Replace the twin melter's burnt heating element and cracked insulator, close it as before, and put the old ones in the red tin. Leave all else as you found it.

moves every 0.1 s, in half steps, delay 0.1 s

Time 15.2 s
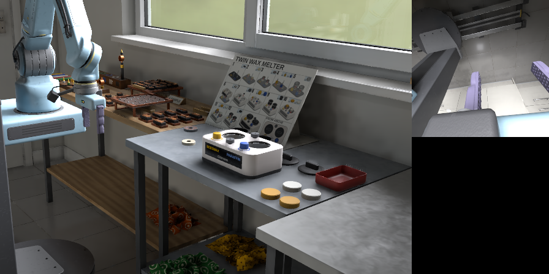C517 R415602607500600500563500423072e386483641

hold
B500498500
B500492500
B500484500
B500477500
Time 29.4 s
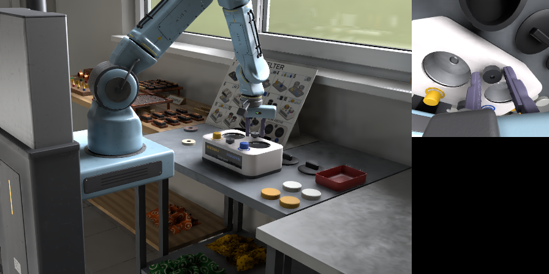C517 R536617642500600500593500464034e504494618

R511500514500620502500
R514502509500618500500
R514500507500618500500
R516500503500620502500
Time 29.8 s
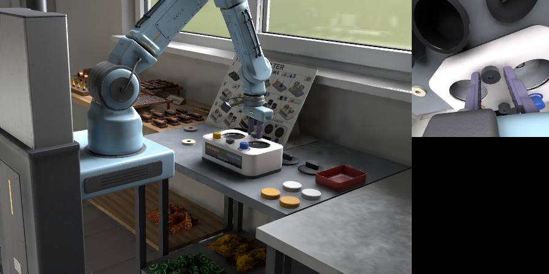C517 R538617644500600500541500409034e501495625

R516500499500620502500
R516502495500620502500
R516500491500620500500
R514500489500618500500
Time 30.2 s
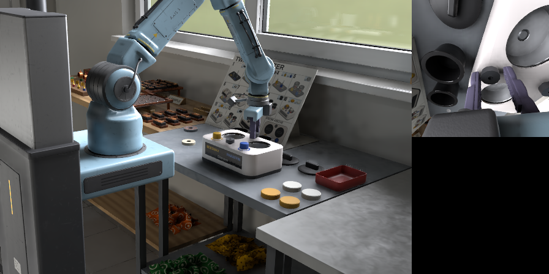C517 R541617644500600500453500412034e498497633

R507500488500618502500
R505502484500618502500
R503500484500618500500
R499500484500618500500
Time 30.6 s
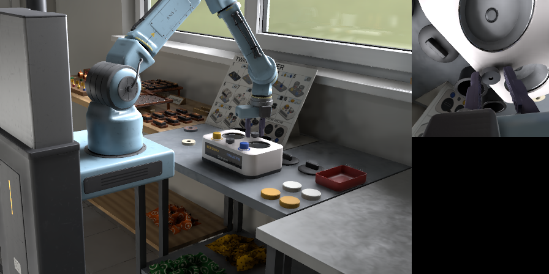C517 R543617641500600500402500482034e494500642

R493500484500618500500
R491502486500618502500
R492500494500584500500
R494500500500534500484
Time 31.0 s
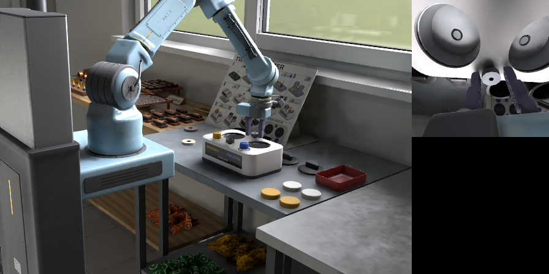C517 R542617638500600500424500565034e489505651

R498500504500470500500
R502502508500416500500
R505500512500388500500
R503500514500378500500
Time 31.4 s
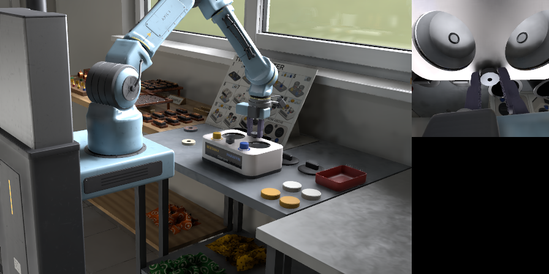C517 R542617638500600500411500545025e490503648

R501500514500378500500
R497500514500378500500
R493500514500378500491
R489500513500378500500
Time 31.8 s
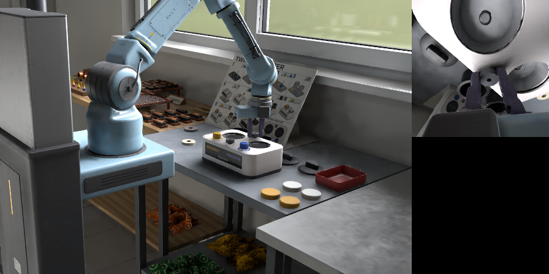C517 R543617641500600500405500469024e494500641

R486500511500378500500
R484500507502378500500
R482500503502378500500
R482498501500378500500
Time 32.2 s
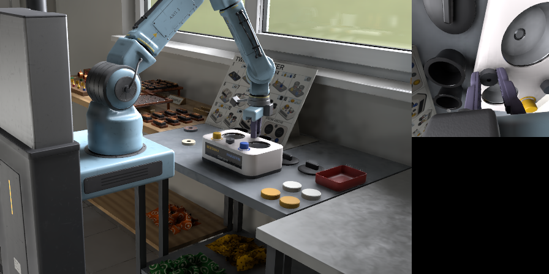C517 R541617643500600500465500406024e498497632

R482498497500380500500
R482498493500380500500
R483498489500380500500
R485498487500380500500
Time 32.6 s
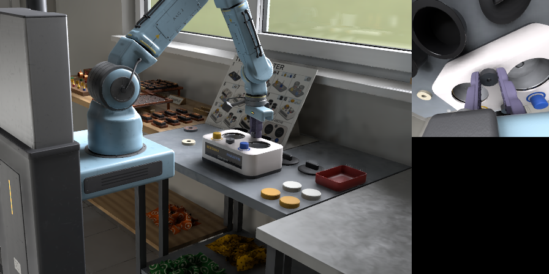C517 R539617643500600500553500415024e502495624

R489498484500382500500
R491498482500380500500
R495498480500380498500
R499498480500380498500
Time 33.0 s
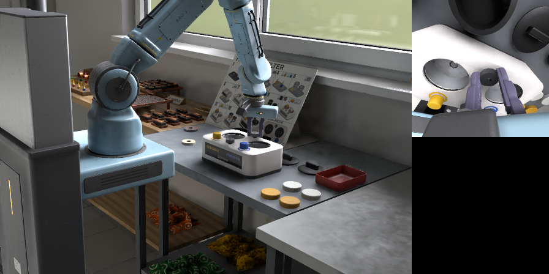C517 R537617641500600500599500488024e506495614

R503498482498382498500
R505498484498380498500
R509498486500380498500
R511498487500382498500
